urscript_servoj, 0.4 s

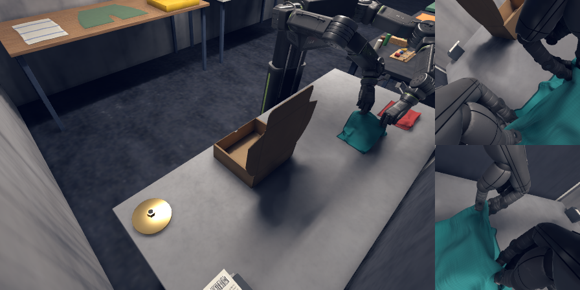R joints 100 -7 -123 95 68 -81 138, 470 56 120, 1 0 -100, 86 -51 1, 0, tips 13 33 105, 21 46 106, 6 47 106, -8 35 48, -18 34 43. L joints 84 32 -104 76 118 -44 -51, 569 81 116, 0 0 -100, -19 98 0, 0, tips 12 -29 105, 19 -42 106, 2 -40 105, -8 -36 47, -18 -35 43. Torso joints 762. Base. Camera 1104 -864 796, -66 22 -71, 31 95 1
servoj([1.7424, -0.1142, -2.1479, 1.6551, 1.1954, -1.4130, 2.4148]) # right
rq_move(254) # right
set_thumb([0.013, 0.033, 0.105]) # right
set_index([0.021, 0.046, 0.106]) # right
set_middle([0.006, 0.047, 0.106]) # right
set_ring([-0.008, 0.035, 0.048]) # right
set_little([-0.018, 0.034, 0.043]) # right
servoj([1.4662, 0.5667, -1.8206, 1.3334, 2.0624, -0.7596, -0.8841]) # left
rq_move(255) # left
set_thumb([0.012, -0.029, 0.105]) # left
set_index([0.019, -0.042, 0.106]) # left
set_middle([0.002, -0.040, 0.105]) # left
set_ring([-0.008, -0.036, 0.047]) # left
set_little([-0.018, -0.035, 0.043]) # left
set_torso([0.762])
set_base([0.000, 0.000, 0.0000])

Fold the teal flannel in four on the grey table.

servoj([1.9015, 0.0536, -2.1059, 1.9154, 1.1429, -1.3416, 2.2501]) # right
rq_move(255) # right
set_thumb([0.014, 0.052, 0.098]) # right
set_index([0.019, 0.037, 0.102]) # right
set_middle([0.005, 0.036, 0.101]) # right
set_ring([-0.009, 0.036, 0.047]) # right
servoj([1.7232, 0.6865, -2.0056, 1.6720, 1.8518, -0.5936, -0.3137]) # left
set_thumb([0.014, -0.047, 0.098]) # left
set_index([0.017, -0.033, 0.102]) # left
set_middle([0.005, -0.034, 0.101]) # left
set_little([-0.018, -0.034, 0.044]) # left
set_base([0.000, 0.000, 0.0002])
